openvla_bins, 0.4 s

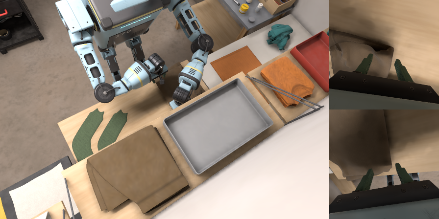R -36 -191 1324, 4 27 96, -85 52 -11, 62. L 87 -14 1269, 3 27 96, -84 52 -12, 62. Base. Camera 1988, 10 -35 -93

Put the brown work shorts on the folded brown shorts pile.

128 132 136 128 128 128 145 127 131 136 128 128 128 144 128 128 128
